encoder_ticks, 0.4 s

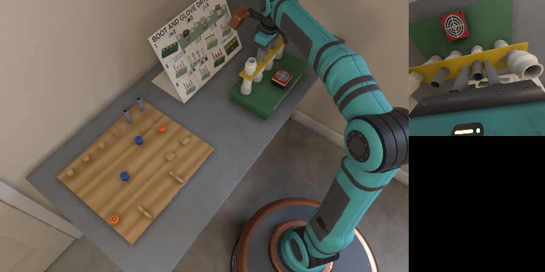R joints 22 6 94 0 79 -37, 676 -241 183, 0 0 -100, -27 96 0, 35. Base. Camera 156 432 989, 40 -30 -87, -60 -80 0
2293,2120,3120,2051,2951,1626,35,0,0,2048

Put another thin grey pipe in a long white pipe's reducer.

2293,2120,3112,2051,2959,1625,39,0,0,2048
